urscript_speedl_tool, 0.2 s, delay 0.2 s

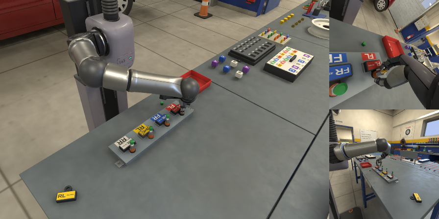R 102 621 686, 0 100 -1, 17 1 98, 24, tips 12 21 104, 20 58 105, 5 57 105, -8 34 53. Base. Camera 1524, 3 68 74, 100 -4 0

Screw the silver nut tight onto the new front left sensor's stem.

speedl(in_tool([-0.002, -0.001, 0.000, 0.02, -0.02, -1.94]), a=5)
rq_move(178)
set_thumb([0.000, 0.000, 0.000])
set_index([0.000, 0.000, 0.000])
set_middle([0.000, 0.000, 0.000])
set_ring([0.000, 0.000, 0.000])
set_base([0.000, 0.000, 0.00])
